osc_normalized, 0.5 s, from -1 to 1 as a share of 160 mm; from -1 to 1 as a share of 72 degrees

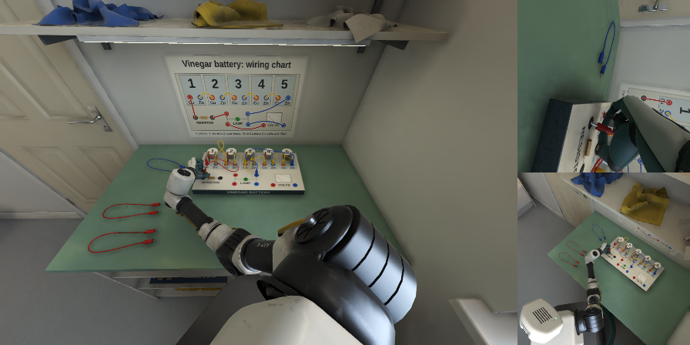R 593 -353 904, -7 -78 -62, 100 -8 0, 1, tips 17 35 106, 20 57 107, 7 45 63, -10 43 56, -22 42 51. Base. Head -50 45. Camera 53 -66 1483, 44 -54 -72, -77 -64 1

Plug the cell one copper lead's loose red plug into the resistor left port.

[-0.010, 0.082, 0.015, 0.000, 0.000, 0.000, 1.00, 0.004, 0.001, -0.001, 0.001, -0.005, -0.003, 0.000, 0.000, 0.000, 0.000, 0.000, 0.000, 0.000, 0.000, 0.000, 0.000, 0.000, 0.000, 0.000, 0.000]
